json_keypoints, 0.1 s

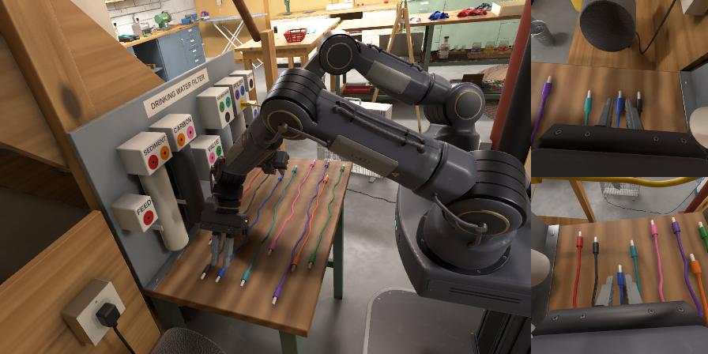R 562 -188 41, -1 -58 -82, -100 1 0, 20. L 574 241 41, 2 57 -82, 100 -3 0, 20. Base. Camera 214 716 613, 35 -78 -52, -94 -33 -12
{"right": {"points": [563.2, -118.5, 139.4, 582.4, -187.8, 41.2, 542.4, -187.3, 41.2]}, "left": {"points": [572.4, 172.0, 139.7, 594.3, 240.3, 41.4, 554.3, 241.4, 41.4]}, "base": [0.0, 0.0, 0.000]}

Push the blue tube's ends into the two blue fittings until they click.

{"right": {"points": [564.3, -119.1, 136.7, 582.7, -188.5, 38.5, 542.7, -187.7, 38.5]}, "left": {"points": [572.4, 172.8, 136.9, 594.4, 241.0, 38.6, 554.3, 242.2, 38.6]}}
